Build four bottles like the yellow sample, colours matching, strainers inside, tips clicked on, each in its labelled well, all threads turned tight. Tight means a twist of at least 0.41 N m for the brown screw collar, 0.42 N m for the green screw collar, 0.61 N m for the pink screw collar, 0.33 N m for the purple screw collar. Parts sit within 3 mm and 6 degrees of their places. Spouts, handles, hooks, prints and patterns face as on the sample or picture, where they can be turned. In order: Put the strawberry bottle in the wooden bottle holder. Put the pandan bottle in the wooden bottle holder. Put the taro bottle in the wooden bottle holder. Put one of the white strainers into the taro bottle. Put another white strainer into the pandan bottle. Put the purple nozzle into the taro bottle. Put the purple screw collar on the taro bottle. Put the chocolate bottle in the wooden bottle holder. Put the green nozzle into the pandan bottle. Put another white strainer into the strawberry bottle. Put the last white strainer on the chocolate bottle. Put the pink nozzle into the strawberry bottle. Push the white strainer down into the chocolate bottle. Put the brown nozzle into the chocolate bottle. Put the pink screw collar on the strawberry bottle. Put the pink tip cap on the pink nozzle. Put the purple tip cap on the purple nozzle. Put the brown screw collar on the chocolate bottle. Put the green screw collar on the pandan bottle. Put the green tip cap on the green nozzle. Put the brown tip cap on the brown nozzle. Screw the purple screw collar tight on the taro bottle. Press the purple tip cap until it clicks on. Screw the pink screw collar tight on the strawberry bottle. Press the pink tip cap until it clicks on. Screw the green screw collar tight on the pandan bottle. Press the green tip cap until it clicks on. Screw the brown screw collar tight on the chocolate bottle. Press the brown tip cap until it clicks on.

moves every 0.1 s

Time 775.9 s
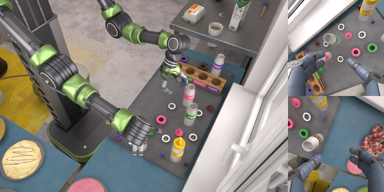C553 R493726356497600499493499400062t500460645i512539646m488539646e424656390 L535720423532594492412527461051t500535646i512466647m488466647e468680490

R498483489501526500500 L457474483497476510500
R498481488501526500500 L455470482498476510500
R496479487501526500500 L455467482498475510500
R496477486501526499500 L455464482498475510500
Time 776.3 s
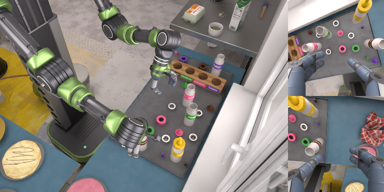C553 R493721352497600500468499405063t500460645i512539646m488539646e421659389 L523712418525597496421518441053t500536646i512466646m488466646e463682488

R495475485500526499500 L457463482498475510500
R493474484499526499500 L461462484498476510500
R492472483499526499500 L466462485498476511500
R490471482498526500500 L472464488498477511500
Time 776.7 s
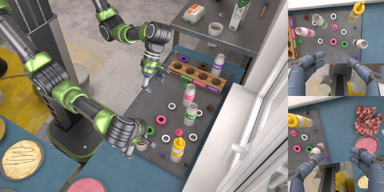C553 R491712346498600501439500421063t500460645i512539646m488539646e416663388 L509699412513599500442508419053t500536646i512466646m488466646e461682485

R489470480498526500500 L477468490498479510500
R487469480498526500500 L482472493499482509500
R486469480498526499500 L486478495499485508500
R484469479499526499500 L491483497499489506500
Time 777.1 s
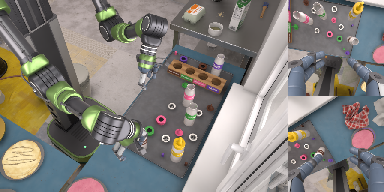C553 R487702339498600500419498442063t500460645i512539646m488539646e413666387 L503691409503600500459502409053t500536646i512466646m488466646e461680482

R483469479499527499500 L494489498499493504500
R483471479500526499500 L497493500500496502500
R483473481500524499500 L499496501500498501500
R485477483500521499500
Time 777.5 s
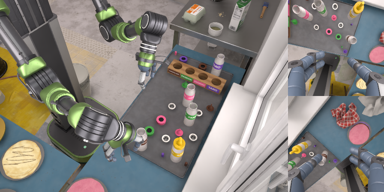C553 R482694332499600500407499464063t500460645i512539646m488539646e409667385 L502689409500600500463500407053t500536646i512466646m488466646e461679481

R487480486500517499500
R490485490500513499500
R493489494500509500500
R496493497
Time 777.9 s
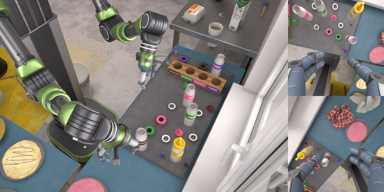C553 R479689328500600500402500481063t500460645i512539646m488539646e408667384 L502688409500600500463500407053t500536646i512466646m488466646e461679481

R498496499500503500500
hold
hold
L499499501
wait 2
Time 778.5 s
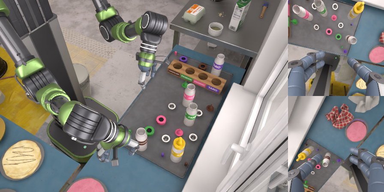C553 R479688327500600500401500483063t500460645i512539646m488539646e408667383 L502688409500600500463500407053t500536646i512466646m488466646e461679481

hold
R499499503 L499499502
R499498503 L499499503
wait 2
R499499502
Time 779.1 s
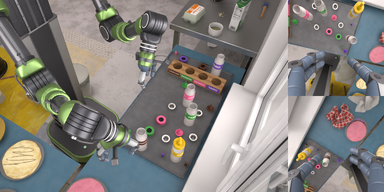C553 R479688328500600500401500483063t500460645i512539646m488539646e408667384 L502688409500600500463500407053t500536646i512466646m488466646e461679481

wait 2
B500501500
B502507500
B506517500
L501499503 B511529500
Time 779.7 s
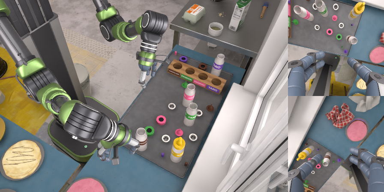C553 R480688329501600501401501483063t500460645i512539646m488539646e410667386 L503688410501600500463501407053t500536646i512466646m488466646e464679483

B515541500
B519550500
B521557500
B523562500
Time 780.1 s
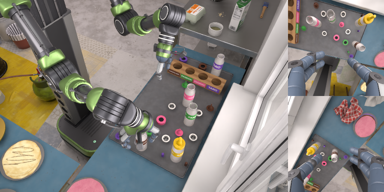C553 R499688341500600500401500483063t500460645i512539646m488539646e427667397 L522688422500600500463500407053t500536646i512466646m488466646e481679495

B523564500
B523563500
B522560500
B520555500
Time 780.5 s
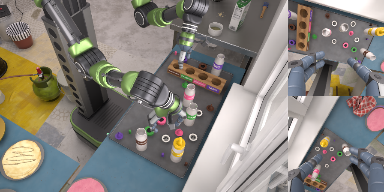C553 R519688355500600500401500483063t500460645i512539646m488539646e450667413 L542688436500600500463500407053t500536646i512466646m488466646e504679510

B518548500
R498499500 B514539500
B511529500
B506517500
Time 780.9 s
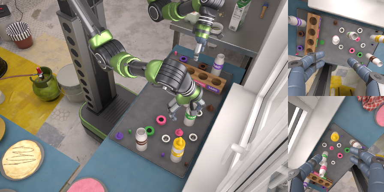C553 R536688367500600500401500483063t500460645i512539646m488539646e465667423 L559688448500600500463500407053t500536646i512466646m488466646e519679520

hold
hold
hold
hold
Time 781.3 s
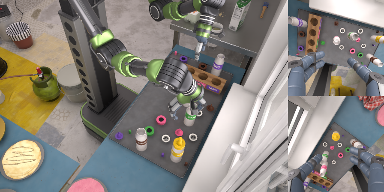C553 R537688368500600500401500483063t500460645i512539646m488539646e466667424 L560688449500600500463500407053t500536646i512466646m488466646e520679521

hold
hold
hold
hold
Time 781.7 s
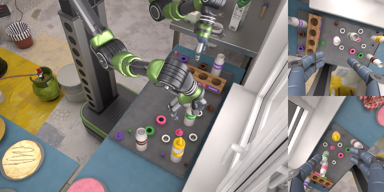C553 R538688368500600500401500483063t500460645i512539646m488539646e467667424 L561688449500600500463500407053t500536646i512466646m488466646e520679521

hold
hold
R499502501 L499502501
R500508502e502506499 L500508501e502507499
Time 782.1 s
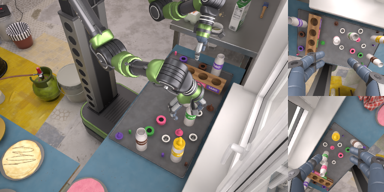C553 R537688368500600500401500483063t500460645i512539646m488539646e466667424 L560688449500600500463500407053t500536646i512466646m488466646e520679521

R501516502e502515499 L501517502e502516499
R500524502e501524499 L500525502e501524499
R500531501e501528500 L500531502e500528500
R499532501e500528500 L499532501e500529501
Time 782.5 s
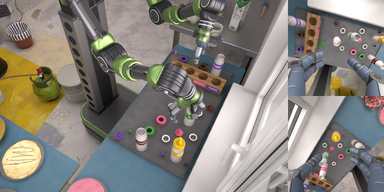C553 R538695368500600500401500483063t500460645i512539646m488539646e466674424 L561695449500600500463500407053t500536646i512466646m488466646e520686521

R499531501e500528500 L499531501e500528500
R499527502e501527499 L499528501e501527499
R499527502e501527499 L499528502e501527499
R499527502e501526499 L500527502e501527499
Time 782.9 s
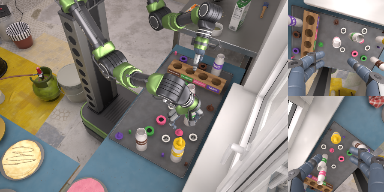C553 R537705368500600500401500483063t500460645i512539646m488539646e466683424 L560705449500600500463500407053t500536646i512466646m488466646e520695522

R500526501e501526499 L500526502e501526499
R500526501e502525499 L500526501e502526499
R500526501e502525499 L499526501e501526499
R499525502e501525499 L499526501e501526499
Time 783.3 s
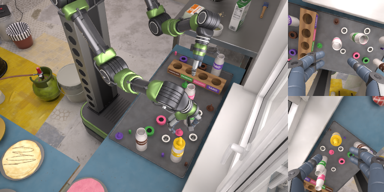C553 R538714368500600500401500483063t500460645i512539646m488539646e466692424 L561714449500600500463500407053t500536646i512466646m488466646e520704522

R499523502e502524499 L499523501e502525498
R499517502e502522498 L500518502e503522497
R499510501 L500510501e503514497
hold
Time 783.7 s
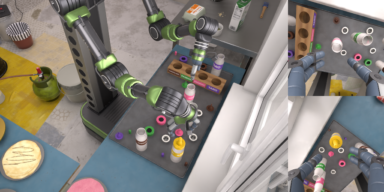C553 R537721368500600500401500483063t500460645i512539646m488539646e466700424 L561721449500600500463500407053t500536646i512466646m488466646e520712521

hold
L499500502
hold
hold
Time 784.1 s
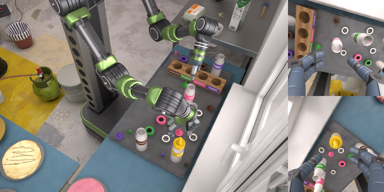C553 R537721368500600500401500483063t500460645i512539646m488539646e466700424 L560721449500600500463500407053t500536646i512466646m488466646e520712521

hold
R500504501500499500500 L500503501500498500500
R501508500500497500500 L499507501500495500500
R501513499500496500500 L499514500500490500500
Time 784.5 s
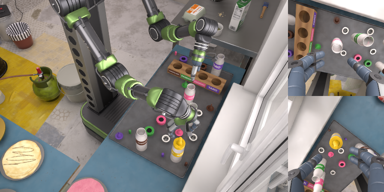C553 R538722368500600500402500481063t500460645i512539646m488539646e466700424 L561722449500600500466500406053t500536646i512466646m488466646e520713522

R501515498500495500500 L499521500500485500500
R501515498499495500500 L499529500500480500500
R500514499499496500500 L499533500500477500500
R500509500499497500500 L499533499499476500500
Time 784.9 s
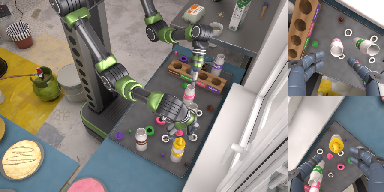C553 R538727367500600500403500477063t500460645i512539646m488539646e466700424 L560730448500600501484501401053t500536646i512466646m488466646e516716525

L499530499499478500500
L499524500499483500500
L499517501500488499500
hold
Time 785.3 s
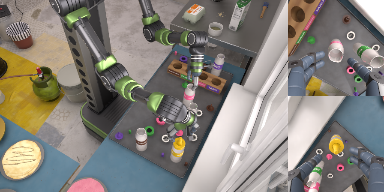C553 R538728367500600500403500475063t500460645i512539646m488539646e466700424 L560739448500600500506500400053t500536646i512466646m488466646e512719528

hold
hold
hold
R500502501
R500507501
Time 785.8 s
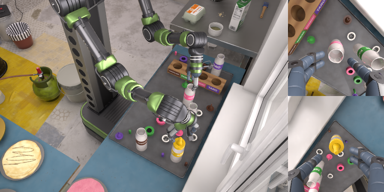C553 R538729366500600500403500475063t500460645i512539646m488539646e466700424 L560740448500600500507500400053t500536646i512466646m488466646e511720529

R499515501
R499522501501500500500
R499529501
R499532501
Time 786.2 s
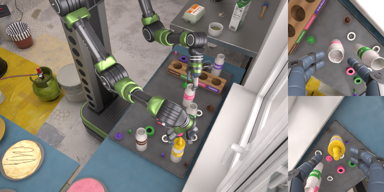C553 R538736366500600501403500475063t500460645i512539646m488539646e465701424 L560740448500600500507500400053t500536646i512466646m488466646e511720529

R499531501
R499526501
R500518501
R499511501t500504500i500496500m500496500
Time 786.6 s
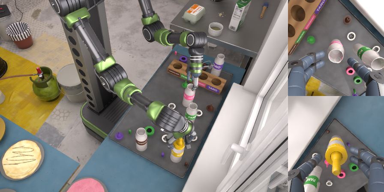C553 R538744366500600501403500475063t500460645i512539646m488539646e464703425 L560740448500600500507500400053t500536646i512466646m488466646e511720529

R500505501t500508500i500493500m500493500
Rt500506500i500495500m500495500
R499500502500501500500t500502500
Rt500504500i500495500m500495500
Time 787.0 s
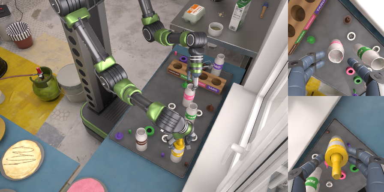C553 R538745366500600501403500476052t500465645i512534646m488534646e464703426 L560740448500600500507500400053t500536646i512466646m488466646e511720529

hold
R500499501i500495500m500495500
Rt500503500m500497500
Rt500512497i500491498m500491498
R499499501499501500500t500521494i500485496m500485496
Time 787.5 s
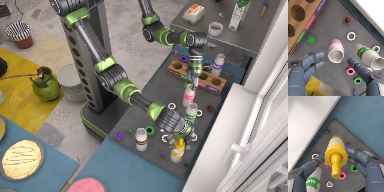C553 R538746366500600501403500476045t500468645i512530646m488531646e464704426 L560740448500600500507500400053t500536646i512466646m488466646e511720529

Rt500523493i500483496m500483496
R499496502i500482495m500482495
R500493502500500500500
R501487505i500483496
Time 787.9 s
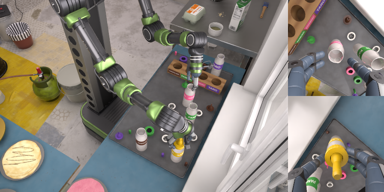C553 R538745366500600500403500477044t500469644i512530646m488531646e464704426 L560740448500600500507500400053t500536646i512466646m488466646e511720529

R503482509t500520494m500482496
R505481516500499500500
R506482522
R506487523500499500500
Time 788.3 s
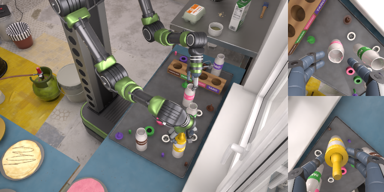C553 R539740370500600500403500476044t500469644i512530646m488531646e464704427 L560740448500600500507500400053t500536646i512466646m488466646e511720529

R506492521
R504496514
Rt500519495i500484496m500483496
hold
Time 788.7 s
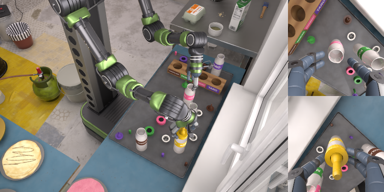C553 R541738375500600500403500476044t500469644i512530646m488531646e465706430 L560740448500600500507500400053t500536646i512466646m488466646e511720529

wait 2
R499501502 L499504501
R499504502 L499509501499499501500
R499508502 L499516501
R499512502 L499520501
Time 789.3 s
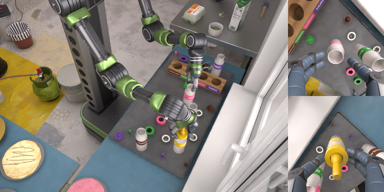C553 R541739375500600500403500476044t500469644i512530646m488531646e465706430 L560742448500600500508500400053t500536646i512466646m488466646e511720529

R499514502 L499519501
R499515502 L499515501t500495500i500504500m500504500
R499512501 Lt500492499i500507500m500507500
R499509501t500514496i500488497m500487497 L499504501t500493499i500505500m500505500
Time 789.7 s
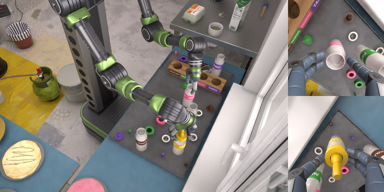C553 R541744376500600500403500476044t500469644i512530646m488531646e464707431 L560748448499600500508500400047t500532646i512468647m488468647e510721531

R499504501500500500500t500505499i500496499m500496499 Lt500497500
Rt500499500i500501500m500501500 L499500501500501500500t500495500i500505500m500505500
Rt500498500i500502500m500502500
Rt500497500i500503500m500503500 Li500505500m500505500
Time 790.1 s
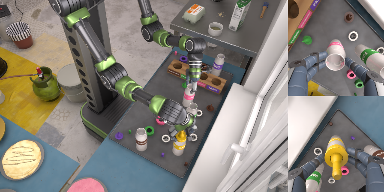C553 R541746375500600501403500476048t500467644i512532646m488532647e464707431 L560748448499600500507500400037t500527645i512473647m488473647e510721531

R500497501t500496500i500504500m500504500 L500499501t500493498i500505499m500505499
R500494501t500494501i500506500m500506500 Lt500485495i500510497m500510497
R500485501 Lt500481493i500514496m500513496
R500476503t500497501m500503500 L500499501500501500500t500484494i500513496
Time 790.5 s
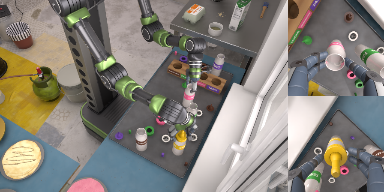C553 R541744375500600501403500476058t500462645i512537646m488537647e464707431 L560748448499600500507500400033t500525645i512474647m488474646e510721531

R503467509500501500500 L500496501t500484495i500514496m500514496
R506462517500502500500 L500491502
R512466529500503500500 L502483506
R517475541500505500500t500504500i500497500m500496500 L506476512
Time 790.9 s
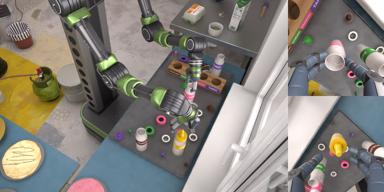C553 R543733379500600500403500478060t500461646i512538646m488538646e466706432 L560746448499600500506500400033t500524644i512474647m488475646e510721530

R522490553500506500500t500506499i500496500 L515473525
R525503560500507500500t500503500i500497500m500497500 L524473539500499500500
R527513565500507500500t500507499i500495500m500495500 L531476552
R527519565500507500500t500499500i500499500m500499500 L535478559
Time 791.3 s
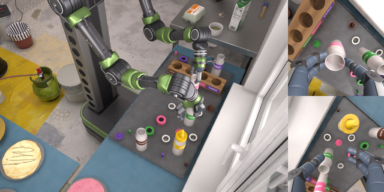C553 R550733397500600500401500485052t500466645i512534646m488534647e468710441 L567738458499600500507500400033t500524644i512474647m488475646e513721533

R524519559500506500500t500499500 L537481563t500486496i500513496m500513496
R520517551500505500500 L538484563
R515512537500504500500m500501500 L537490562
R510508525500503499500 L534496558500499500500t500485496
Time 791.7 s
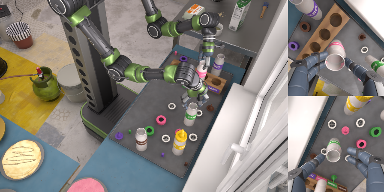C553 R558738414500600500400500491052t500465645i512534646m488534647e469713450 L579732478499600499507499400033t500525645i512475646m488475646e518721540

R505504514 L527501546
L519504533
L510503518
L504502509501500499500
